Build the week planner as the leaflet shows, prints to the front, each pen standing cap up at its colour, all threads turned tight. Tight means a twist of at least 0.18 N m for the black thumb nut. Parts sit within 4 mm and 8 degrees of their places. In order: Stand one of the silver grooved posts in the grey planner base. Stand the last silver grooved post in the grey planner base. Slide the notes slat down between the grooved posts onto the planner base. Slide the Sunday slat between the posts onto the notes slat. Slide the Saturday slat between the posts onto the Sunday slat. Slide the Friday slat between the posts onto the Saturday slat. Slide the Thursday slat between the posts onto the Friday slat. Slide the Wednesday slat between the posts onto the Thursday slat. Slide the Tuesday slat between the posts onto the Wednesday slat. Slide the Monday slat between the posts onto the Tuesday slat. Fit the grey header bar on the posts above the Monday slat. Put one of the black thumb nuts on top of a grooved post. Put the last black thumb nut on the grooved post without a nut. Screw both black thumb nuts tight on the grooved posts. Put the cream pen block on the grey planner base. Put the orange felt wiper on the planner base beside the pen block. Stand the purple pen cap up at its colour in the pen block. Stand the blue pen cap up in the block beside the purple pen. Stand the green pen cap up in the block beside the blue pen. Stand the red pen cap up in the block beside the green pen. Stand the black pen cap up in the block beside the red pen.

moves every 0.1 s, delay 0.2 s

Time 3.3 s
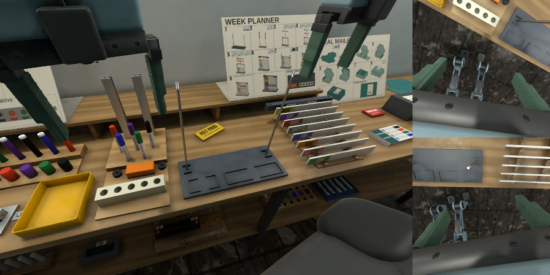C541 R558532336500600501588499548110e616499288 L469536296501600500588499548110e415500245 E472541

hold
R500498500 L500498500
R500493500e500493498 L500493499e499504505
R500487499e500486497 L501487499e499503508
R500482499e500480496 L501482500e500497507
R500478499e499476496 L501477500e502492506
R501473500501500500500e498474495 L500473499501500501500e504489504
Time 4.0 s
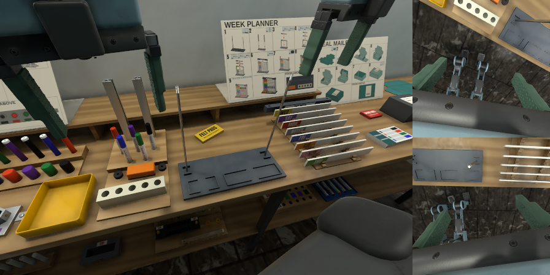C541 R558532336500600501588499548110e615498288 L468535297501600501588499548110e414505248 E472541

R501474500e498476496 L500475499e504487503
R500478499e499478497 L501479499e503486502
R500479500e499477497 L501479500e503485501
R500479500500500501500e499476496 L500478500e503484500
R500480500e500477496 L500480500e503484499
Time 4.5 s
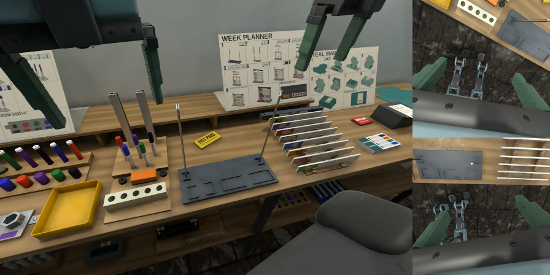C541 R556530339500600502588499548110e612496290 L467533300500600501588500548110e415509253 E472541

R500479499e500477497 L500479500e503484499
R500478499e500475497 L500478500e504483498
R500476500501500500500e499473495 L501476499501500500500e504481497
R501479500e499474495 L501479499e504482497
R501480499e499475496 L500480499e505483497
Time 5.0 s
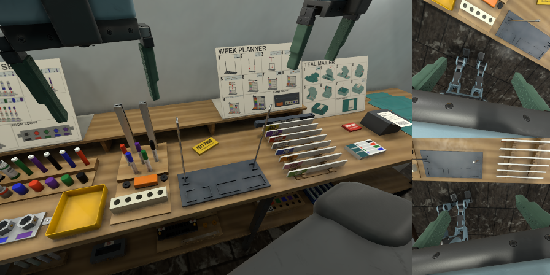C541 R554531344499600502588499548110e609496292 L464534304500600502588499548110e414513257 E472541

R500479500e499474496 L500479500e506482496
R500480500e498473495 L500479500e507482495
R500481500e497474495 L500481500e508483494
R500484501e496476496 L500485501e509485494
R499489502499500500500e496478497 L499489502499500500500e508486492
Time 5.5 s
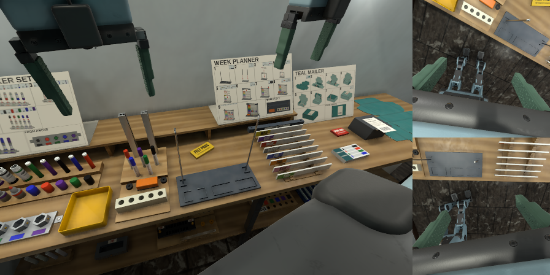C541 R550534351500600502588499548110e604496298 L460537312500600502588499548110e413517262 E472541

R499496502499500499500e495483500 L499496503e507490493
R498501503499500499500 L499502503499500499500
R499503502 L499504502
hold
hold
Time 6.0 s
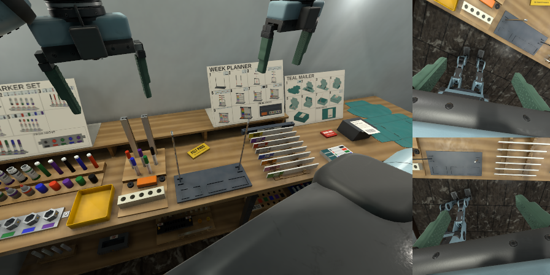C541 R545540360501600500588499548110e597496305 L456543320501600500588499548110e412522267 E472541

hold
hold
R501499500
R503499500
R506499500
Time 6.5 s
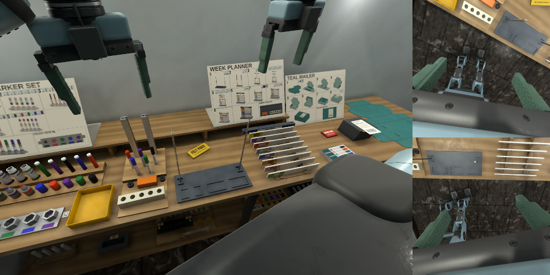C541 R546539359500600501588499548110e598496304 L456542320501600500588499548110e412521266 E472541

R510499499
R512499499501500501500e509501493
R514500499e510500491
R517501498e511502491
R520502498500499500500e513504491
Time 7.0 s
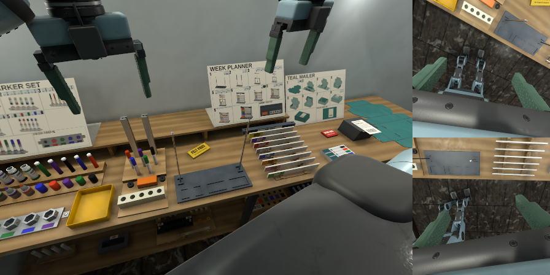C541 R551539359500600502588500548110e602497302 L456542320501600501588499548110e412521267 E472541

R522502497501499501500e515506490
R523502496501499502500e516506488
R524506495500498502500e516508489
R524507495500498502500e517509488
R524509494500498502500e518511488
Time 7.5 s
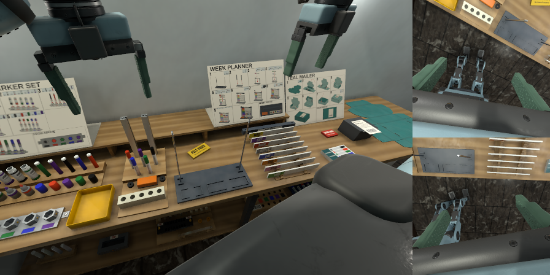C541 R563541357497600502587502550110e610500296 L456542319501600500588499548110e412521266 E472541

R524511493499497502500e518513489
R522513492499496503500e518515489
R520516492499495503500e518517490
R518518492499494504500e517520491
R515519491498493504500e516521491
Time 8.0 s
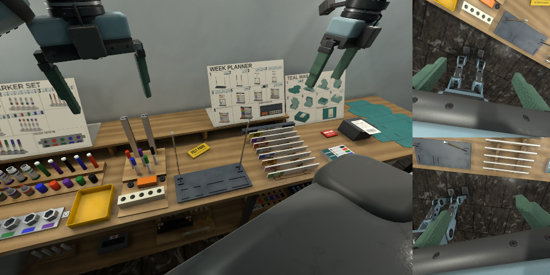C541 R575548354491600501583507555110e620509290 L456542320501600501588499548110e412521267 E472541

R511523491498492504500e515523494
R507523491499490505500
R503524491499489505500
R499525491498488505500e510526500
R494524493499488505500e509529503
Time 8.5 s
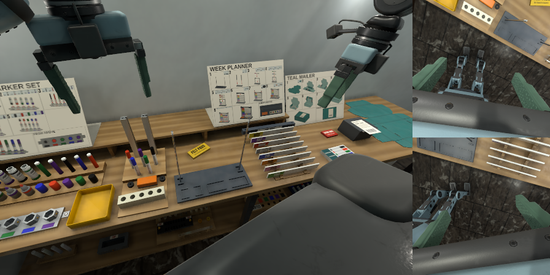C541 R581560349482598496572516568110e628521286 L456542320501600501588499548110e412521267 E472541

R490524494500487505500e506528505
R487523494500486505500e504527507
R484523495500486505500e501527510
R481520497500486505500e499524512
R478520498500485504500e496524516
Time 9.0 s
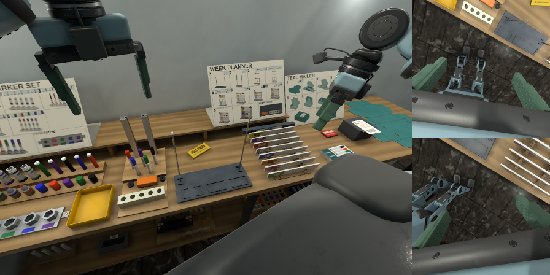C541 R575573345475596490550522583110e632536289 L456542320501600501588499548110e412521266 E472541

R476516498502484503500e495519515
R474515497502483503500e493516517
R473512497502484502500e492514518
R474509498503484501500
R474508498504483501500
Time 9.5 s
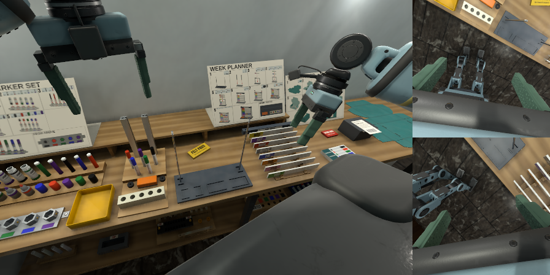C541 R562582344473595484522522595110e628546298 L456542319501600501588499548110e412521266 E472541

R474505497505483501500e488507518
R476504497505484499500e488501518
R478502497505484498500e486496518
R477502497505483498500e486495518
R479499498506484498500e486493516
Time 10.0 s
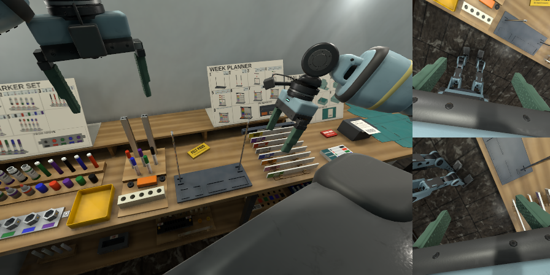C541 R549586343479596484492515599110e621549309 L456542320501600500588499548110e412521267 E472541

R483500497505486497500e487492514
R486499497505487497500e488492512
R488498498505488497500e488492511
R490498499505489496500e491492509
R491498499505490496500e491491508
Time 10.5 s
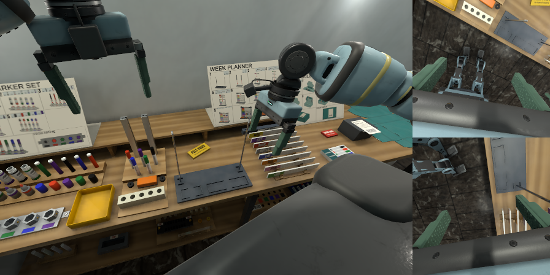C541 R540585342488599489466506594110e614545316 L456542320501600501588499548110e412521267 E472541

R493497499505490496500e491490507
R494497500504492497500e493490505
R496498500503493497500e494491504
R496498500503494497500e494492504
R497498500503495497500e495492503
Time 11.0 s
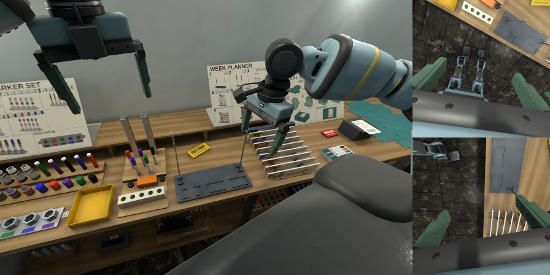C541 R536584341496600496451501587110e610540319 L456542320501600501588499548110e412521267 E472541

R498498500502496498500
R499498500502497498500
R500500500501498499500
R499500500501499500500
hold
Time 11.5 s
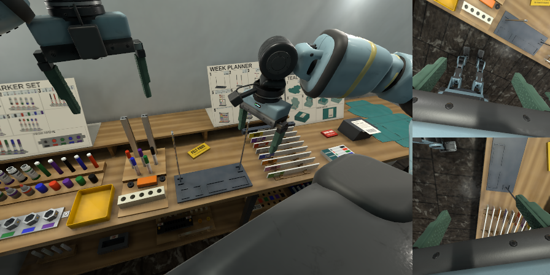C541 R535583341500600500445500583110e608537320 L456542320501600501588499548110e412521267 E472541

R500499500
Re500496499
hold
hold
B502497498
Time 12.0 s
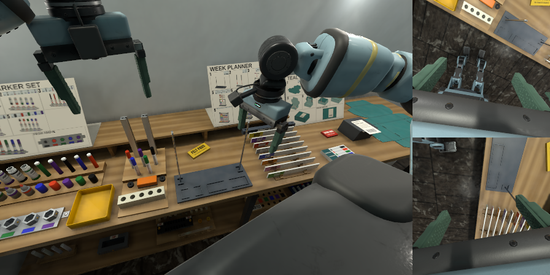C541 R535583341500600500445500583110e608536320 L456542320501600501588499548110e412521266 E472541

B506492494
B510486489
B513480484
B516475481
B519472478
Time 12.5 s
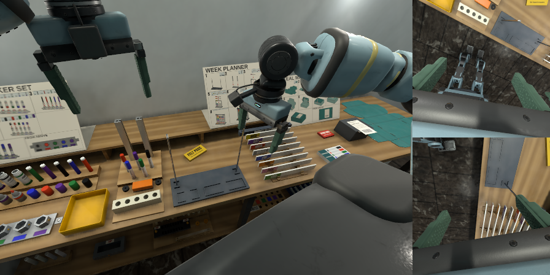C541 R535583341500600500445500583110e608536320 L456542320501600501588499548110e412521267 E472541

B521469475
B523466473
B524464472
R501501501 B524463472
B524464472
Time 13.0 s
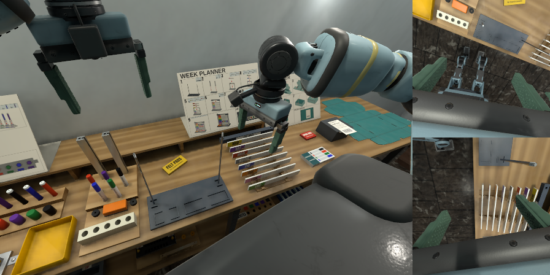C541 R535583341500600500445500583110e608536320 L456542320501600501588499548110e412521267 E472541

B523465473
B521468475
B519471478
B517475481
B514480484
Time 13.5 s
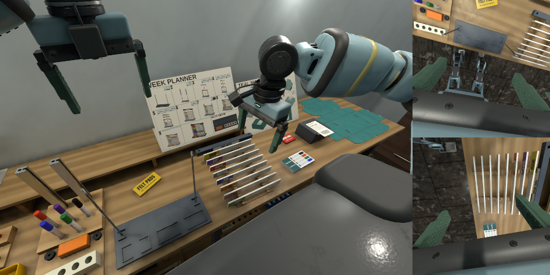C541 R535583341500600500445500583110e608536320 L456542320501600500588499548110e412521266 E472541

B510486488
B506491492
hold
hold
hold
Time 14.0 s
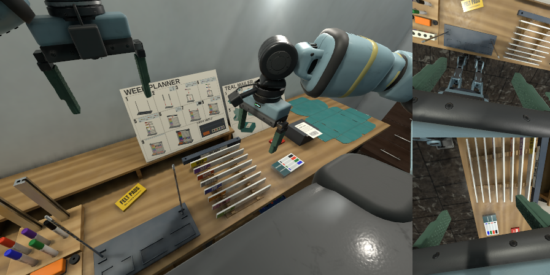C541 R535583341499600500445500583110e608536320 L456542320501600500588499548110e412521266 E472541

hold
hold
hold
hold
hold
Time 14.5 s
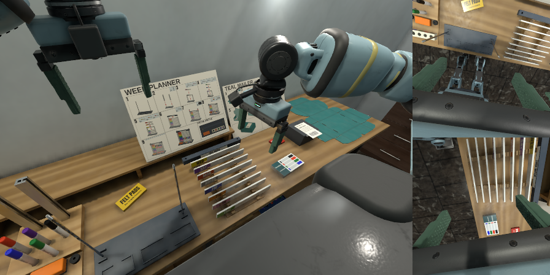C541 R535583341500600500445500583110e608536320 L456542320501600501588499548110e412521266 E472541

E502500
E519504
E548510
E580517
E600521
E601521
